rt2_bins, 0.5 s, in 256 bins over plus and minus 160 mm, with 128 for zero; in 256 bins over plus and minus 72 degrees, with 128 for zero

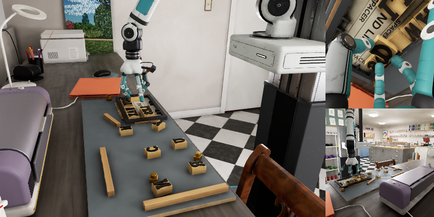R 534 -198 82, 0 1 -100, 99 -12 0, 39, tips 0 -28 147, 105 -34 136, 17 24 147, -15 20 146, -105 -34 135. Base. Camera 622 858 436, -18 -91 -37, -98 19 1

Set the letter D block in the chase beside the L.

0 102 142 121 128 128 120 215 128 128 128 128 128 128 128 128 128 128 128 128 128 128 128 128 128 128
